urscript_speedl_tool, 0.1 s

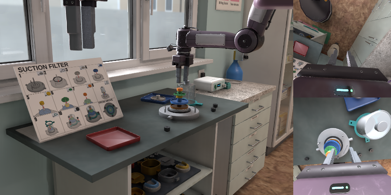R 173 277 1418, -1 100 1, 67 0 75, 46. L -114 40 541, 0 100 0, -37 0 -93, 30. Base. Camera 438, 0 25 97, 100 -1 0

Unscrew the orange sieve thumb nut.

speedl(in_tool([-0.086, -0.126, 0.005, 0.02, -0.02, 0.98]), a=5) # right
rq_move(149) # right
speedl(in_tool([0.000, 0.000, 0.000, 0.00, 0.00, 0.00]), a=5) # left
rq_move(185) # left
set_base([0.000, 0.000, 0.00])
